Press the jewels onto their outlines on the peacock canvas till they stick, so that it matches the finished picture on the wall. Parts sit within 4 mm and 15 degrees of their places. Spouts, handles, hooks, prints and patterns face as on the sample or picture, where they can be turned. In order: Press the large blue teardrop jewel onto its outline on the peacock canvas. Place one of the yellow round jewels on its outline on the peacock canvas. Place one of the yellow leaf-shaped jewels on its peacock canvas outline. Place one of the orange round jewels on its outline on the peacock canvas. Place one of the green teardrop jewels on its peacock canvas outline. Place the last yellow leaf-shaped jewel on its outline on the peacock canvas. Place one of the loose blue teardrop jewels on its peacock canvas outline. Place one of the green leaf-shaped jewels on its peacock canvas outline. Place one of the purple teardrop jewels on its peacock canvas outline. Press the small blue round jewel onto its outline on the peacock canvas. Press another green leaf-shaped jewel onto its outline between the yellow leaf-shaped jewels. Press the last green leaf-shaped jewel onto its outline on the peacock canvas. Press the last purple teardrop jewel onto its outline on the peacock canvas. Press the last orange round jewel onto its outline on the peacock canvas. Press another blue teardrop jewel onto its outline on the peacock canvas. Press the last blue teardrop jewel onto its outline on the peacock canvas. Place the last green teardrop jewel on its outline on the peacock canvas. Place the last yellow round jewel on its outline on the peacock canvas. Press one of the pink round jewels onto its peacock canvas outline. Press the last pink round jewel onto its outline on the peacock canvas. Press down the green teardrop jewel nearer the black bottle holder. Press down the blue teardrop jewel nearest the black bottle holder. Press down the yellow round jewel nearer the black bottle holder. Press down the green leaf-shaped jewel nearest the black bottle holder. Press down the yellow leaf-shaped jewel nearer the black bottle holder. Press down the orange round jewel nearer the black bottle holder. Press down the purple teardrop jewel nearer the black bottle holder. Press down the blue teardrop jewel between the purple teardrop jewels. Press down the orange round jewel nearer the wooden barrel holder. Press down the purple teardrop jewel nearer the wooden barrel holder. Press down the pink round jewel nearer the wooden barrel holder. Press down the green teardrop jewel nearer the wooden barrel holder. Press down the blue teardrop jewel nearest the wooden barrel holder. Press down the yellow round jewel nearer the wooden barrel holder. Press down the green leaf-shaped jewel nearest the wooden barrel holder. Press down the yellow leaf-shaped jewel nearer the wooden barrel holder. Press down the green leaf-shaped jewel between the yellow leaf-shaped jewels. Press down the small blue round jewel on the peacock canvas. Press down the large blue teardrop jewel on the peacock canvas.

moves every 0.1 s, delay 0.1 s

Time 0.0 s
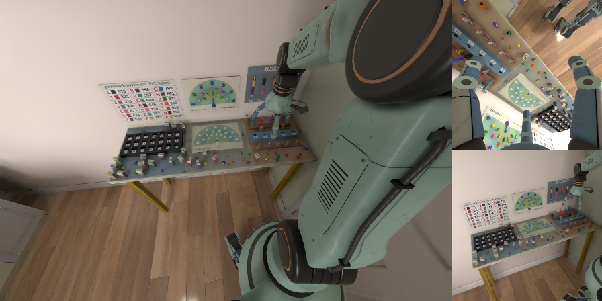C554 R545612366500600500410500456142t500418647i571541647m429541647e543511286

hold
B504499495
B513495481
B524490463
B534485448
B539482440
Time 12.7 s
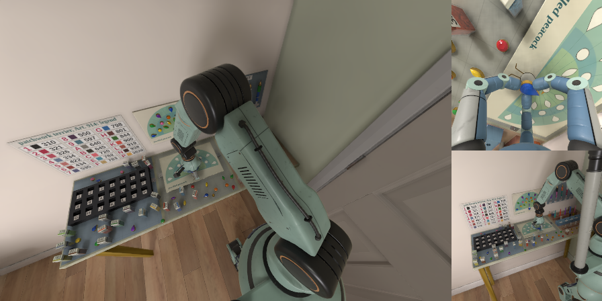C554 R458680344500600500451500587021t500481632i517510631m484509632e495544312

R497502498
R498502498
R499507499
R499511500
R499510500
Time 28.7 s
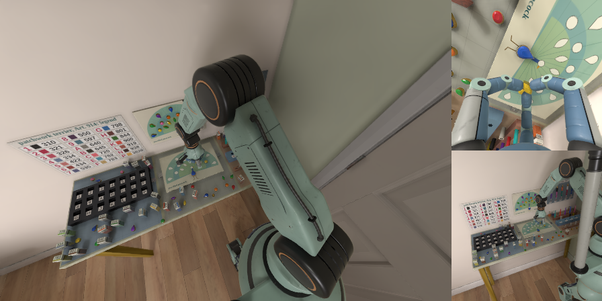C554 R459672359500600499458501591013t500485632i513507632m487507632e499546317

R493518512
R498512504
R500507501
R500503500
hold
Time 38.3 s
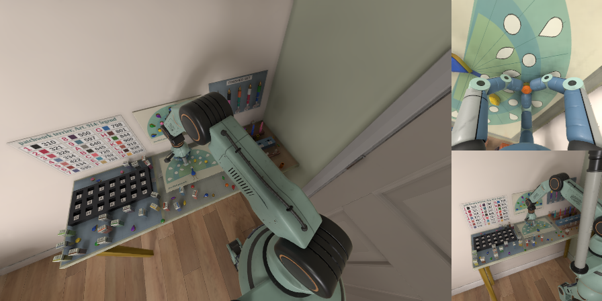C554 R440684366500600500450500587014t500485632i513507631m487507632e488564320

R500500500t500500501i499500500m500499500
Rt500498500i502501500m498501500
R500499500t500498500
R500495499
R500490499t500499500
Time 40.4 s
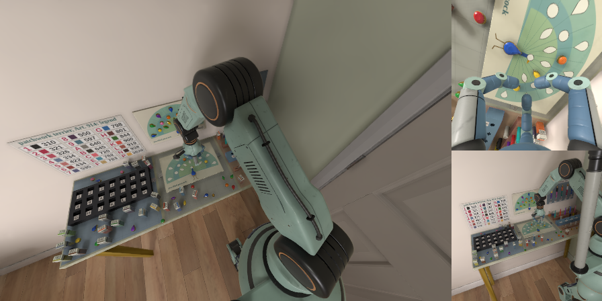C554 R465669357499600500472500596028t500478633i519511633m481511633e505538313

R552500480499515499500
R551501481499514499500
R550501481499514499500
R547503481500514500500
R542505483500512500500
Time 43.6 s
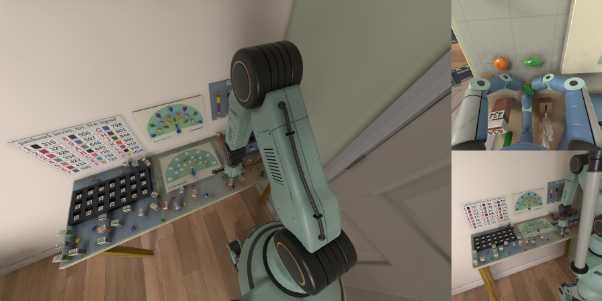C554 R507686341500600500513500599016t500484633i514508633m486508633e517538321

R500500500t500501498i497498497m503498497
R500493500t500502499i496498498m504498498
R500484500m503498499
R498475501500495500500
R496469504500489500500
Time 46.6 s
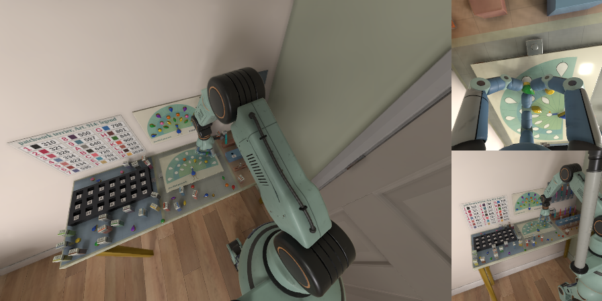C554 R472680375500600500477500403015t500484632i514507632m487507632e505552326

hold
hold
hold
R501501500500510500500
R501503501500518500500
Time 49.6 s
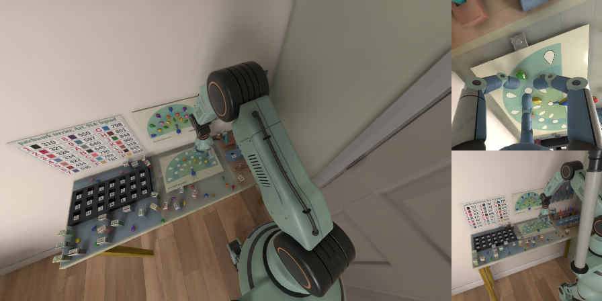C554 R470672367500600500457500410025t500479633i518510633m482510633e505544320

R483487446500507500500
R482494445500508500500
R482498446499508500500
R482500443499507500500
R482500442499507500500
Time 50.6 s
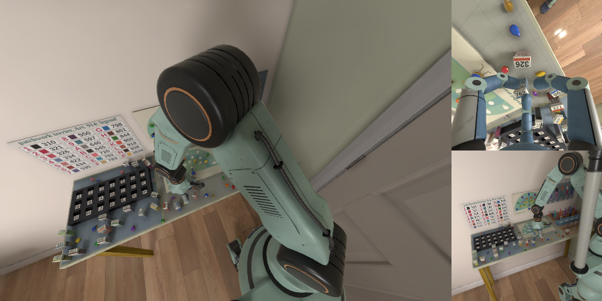C554 R453670310500600500435500424025t500479633i518510633m482510633e495531293

R496505489
R499503495
R500501498
hold
hold
R499503500500496500500
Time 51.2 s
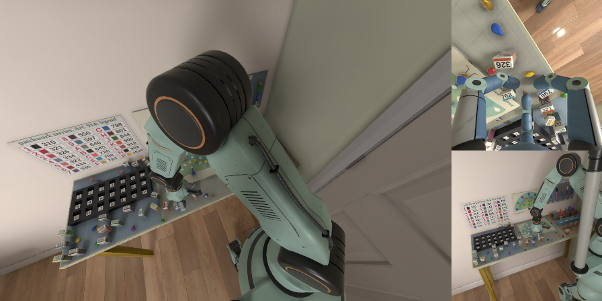C554 R452671307500600500434500425025t500479633i518510633m482510633e493532292

R498508499500491500500
R497515497500487500500
R497522496500485500500
R498526498500490500500
R499525500501496500500
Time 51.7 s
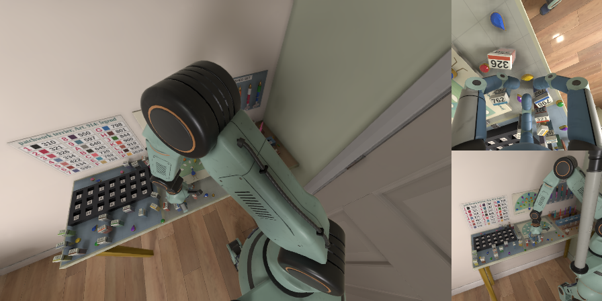C554 R451680306501600500451500413025t500479633i518510633m482510633e487538294

R500518500
R500510499
R500505500
R500503500
hold
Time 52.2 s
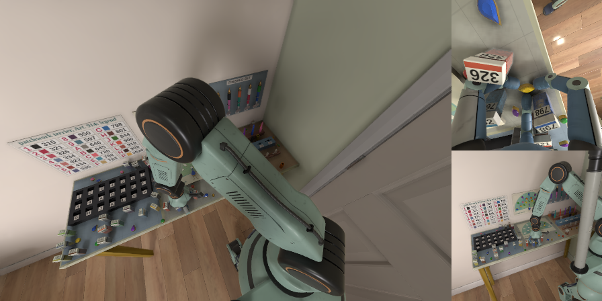C554 R451686306500600500452501412025t500479632i518510632m482510632e484542295

hold
Rt500505500i496498500m504498500
R500501500
Rt500505500m504498500
Rt500504500i496498500m504498500
Rt500503500
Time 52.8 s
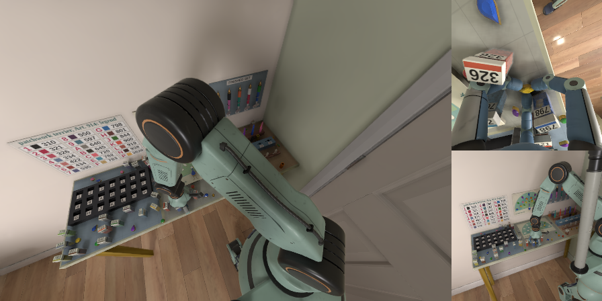C554 R451686306500600500452501412015t500485632i513508632m486508632e484542295

Rt500500499i498499499m502499499
R501500500t500500499i497498498m503498498
R501499500
R500492500t500502499m503498498
R500484501500501500500m503499499
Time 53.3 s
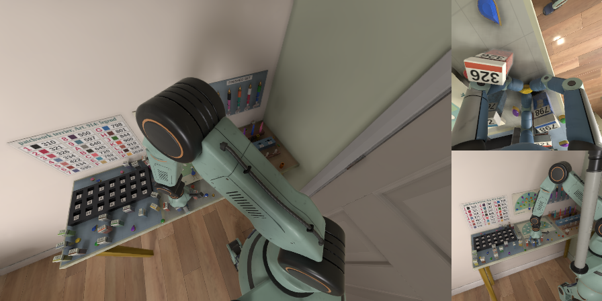C554 R451684306500600500452501412013t500485632i513507632m487507632e485541295

R500473503499504500500i498499499m502500499
R499466507499510500500
R497469516500520500500t500501500m502499499
R496478524500530500500
R496488529500535500500i497499499m503498499
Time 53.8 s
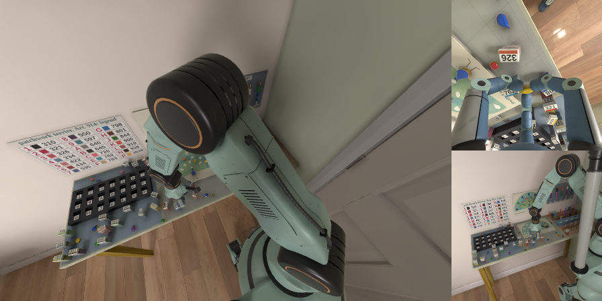C554 R450670312500600500428500430013t500485632i513507632m487507632e493533294

R495495531500538500500t500502499
R494499531500540500500
R495500531500540500500i497499498
R495500531500539500500
R495500532501539500500
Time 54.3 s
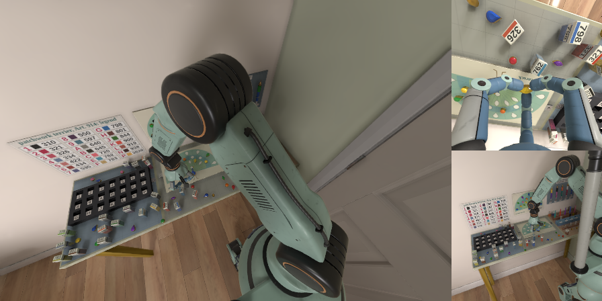C554 R446668331500600500400500506013t500485632i513507632m487507632e494537301

R495501532501540500500
R495502531500540500500
R495503530500539500500
R495505531501538500500
R495509530501537500500
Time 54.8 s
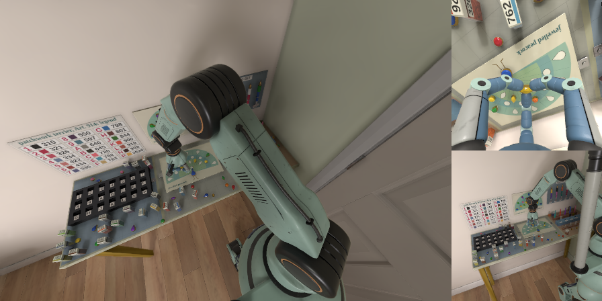C554 R443670347500600500426500567013t500485632i513507632m487507632e492545309

R496513527500534500500
R496516521500527501500
R498518515500520501500
R499516508501511500500
R499511503
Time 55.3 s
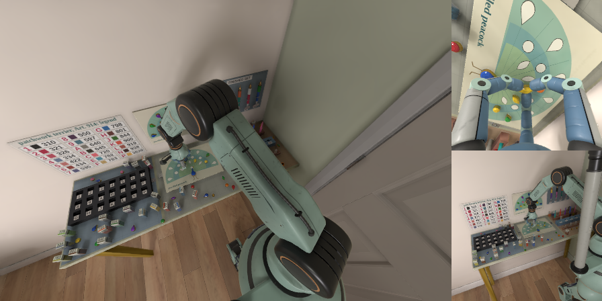C554 R442679357500600500464500593013t500485632i513507632m487507632e490555315

R499506501500501500500t500501500i498499499m502499499
R500503500
hold
Rt500501499
hold
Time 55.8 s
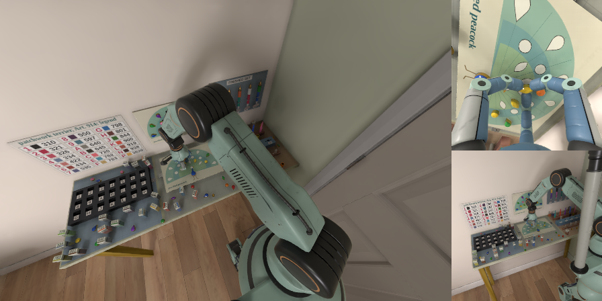C554 R442680357500600500464500593013t500485632i513507632m487507632e489556316

hold
R499501500
R499503500500499500500
R500508500
R500510500
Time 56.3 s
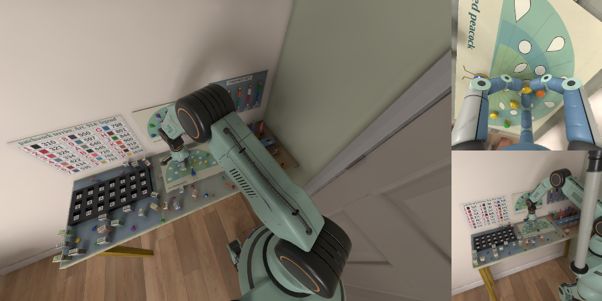C554 R442682357500600500464500593013t500485632i513507632m487507632e489557316

R500509500
R500506500
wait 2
Ri498500499
R500500500t500501500i499500500m501500500
Rt500499500i501501500m499501500
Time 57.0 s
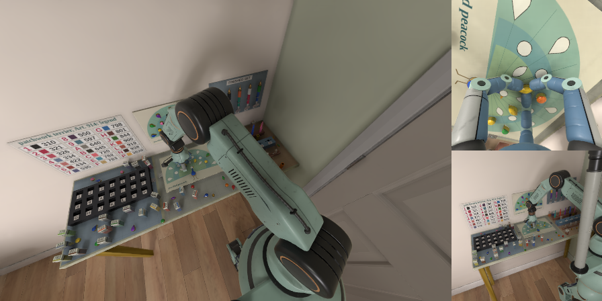C554 R442684357500600500464500593013t500485632i513507632m487507632e488559317

R500499500t500497500i503501500m497501500
R500494500
R500490500
R500492499i501501500m499501500
R500496500
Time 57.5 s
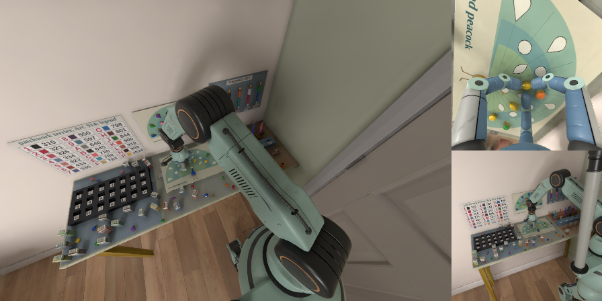C554 R442681357500600500464500593019t500482632i516508632m484508632e489557316

Ri500501500m500501500
hold
Ri500501500
hold
R500499500t500496500i503502500m497502500
R501493499
R503486496500501500500
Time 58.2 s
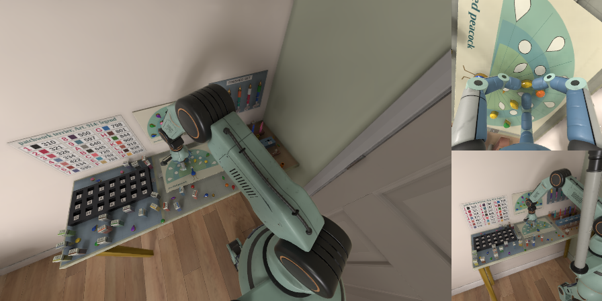C554 R442679357500600500464500593024t500479632i517510632m482510632e489555316

R510480487500504500500
R518477477500506500500
R526481468500509500500
R530489463500511500500
R527494467500509500500
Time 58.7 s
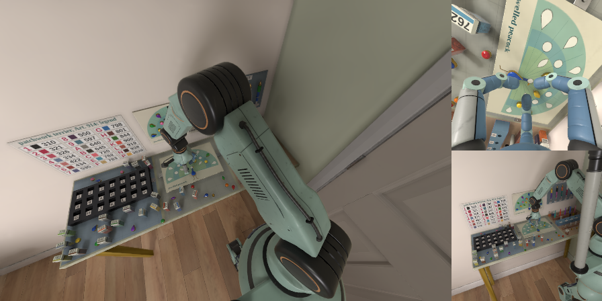C554 R454669342499600501478499598027t500478632i518511632m481511632e497540308

R523497471499508499500
R522500473499508499500
R523501472500508500500
R526502467500509500500
R529504464499510499500
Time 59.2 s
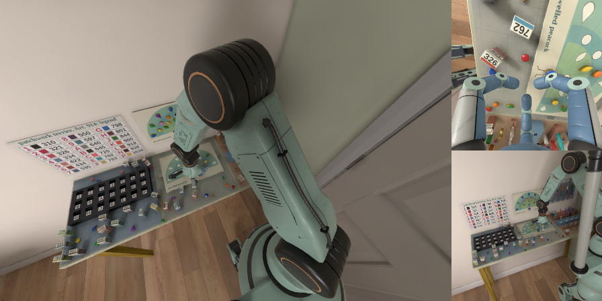C554 R468670325499600501495499600027t500478632i518511632m481511632e502531301

R526505468499509499500
R520507476500507500500
R513508484500505500500
R506507492
R503504497499501499500
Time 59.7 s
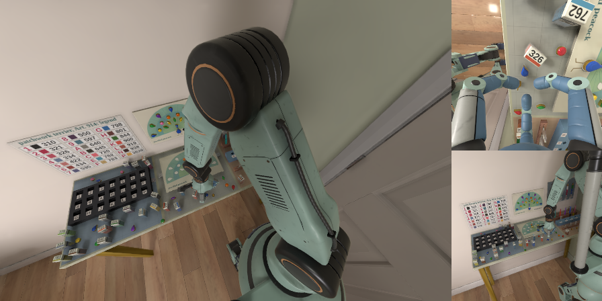C554 R476673316500600500504500600027t500478632i518511632m481511632e503528299

R501502499
R500501500500500500500
hold
hold
R499506500500497500500
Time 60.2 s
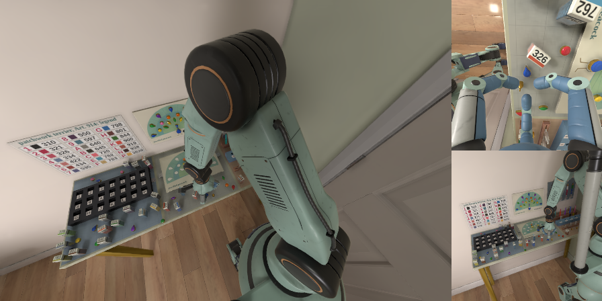C554 R476673316500600500505500600027t500478632i518511632m481511632e503529299

R499514500500495500500
R499522500500495500500
R499527500500497500500
R500521499
R500513499
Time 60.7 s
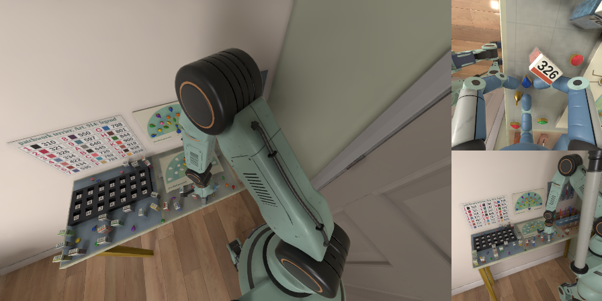C554 R476684315500600500498500600027t500478632i518511632m481511632e496537304

R500506500
R500503501
hold
Rt500501501m500501501
R500502500i501501501
hold
R500502501500499500500
R500502501t500500501
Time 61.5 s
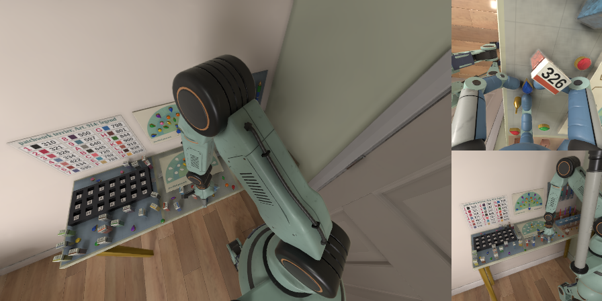C554 R476686315500600500497500600026t500479632i518511632m481511632e495538305

R500502501500500500500
Rt500504501i497498501m504498501
R500501501
Rt500504500i496498500
R500501500t500504500i496498500m504498500
Ri496498500m504498500
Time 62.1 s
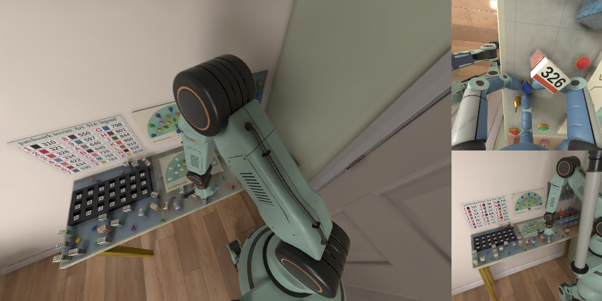C554 R476686315500600500497500600018t500483632i515509632m485508632e496538305

Rt500499500i499499500m501499500
Rt500501499i497498498m503498498
hold
R500500501t500502499i497498498m504498498
R498499505500498500500t500502499
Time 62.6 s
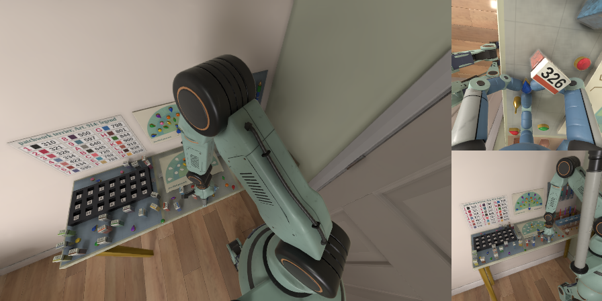C554 R476686316500600500497500600015t500484632i514508632m487507632e496538305

R496497511501494501500m503499499
R492491520501487501500
R488486527500481501500
R483486533499475501500
R479488538499471501500
